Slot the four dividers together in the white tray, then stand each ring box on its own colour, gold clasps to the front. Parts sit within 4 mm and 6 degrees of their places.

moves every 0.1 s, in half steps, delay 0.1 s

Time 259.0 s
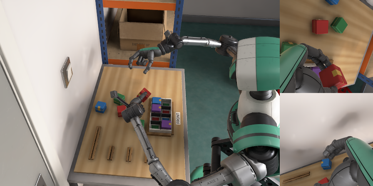C544 R499696492459549424412499547060t515509625i524584625m507584625r490540566l479539560e616702549 L504716463548516586551415488040t515483625i524429626m506428625r490458556l478459551e532706345

L542500514493526591500
R500500500 L540502515492532590500
L540502515489538586500e496480500
L540502515487544583500e493478504
L541502517485550579500e492478510
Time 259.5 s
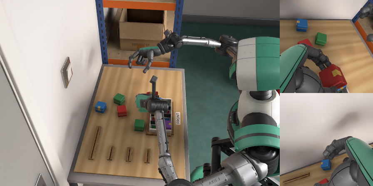C544 R499696492458549424412499547060t515509625i524584625m507584625r490540566l479539560e615702549 L514718467539559571592475470040t515483625i524429626m506428625r490458556l478459551e532701342

L541504517482556574500
L544504518481562568500
L544504518478568563500
L541504517474572558500
L542504519471574553500
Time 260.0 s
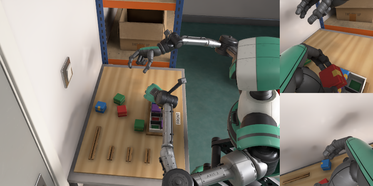C544 R499696492458549424412499547060t515509625i524584625m507584625r490540566l479539560e615702549 L524720470523589540563517425040t515483625i524429626m506428625r490458556l478459551e529695347

L542506519468576548500e484458559
L542510519465576543500e486460569
L534526514468566532500e491478569
L526542512475552520500e494498555
L513548506485528509500
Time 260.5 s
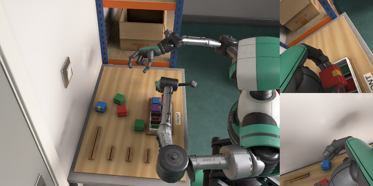C544 R499696493458549424412499547060t515509625i524584625m507584625r490540566l479539560e615702549 L533724474503600504501504400040t515483625i524429626m506428625r490458556l478459551e526686362

L504542502495510503500
L499524498
hold
hold
hold
